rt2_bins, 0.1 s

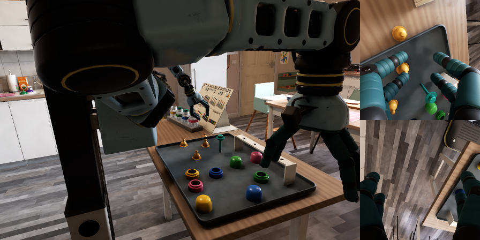R 292 -449 293, 0 0 -100, -34 94 0, 112, tips 19 -66 131, 19 66 131, -19 66 131, -19 -66 131. L 481 370 162, 44 -5 -90, 84 -35 43, 36, tips 18 26 131, 19 -26 131, -19 -25 131, -19 25 131. Base. Camera -10 -688 492, 31 91 -29, 94 -33 -5

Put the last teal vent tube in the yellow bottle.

0 128 128 128 128 128 128 0 128 128 128 128 128 128 128 128 128 128 128 128 127 111 127 139 141 94 173 128 128 128 128 128 128 128 128 128 128 128 128 128 128 128
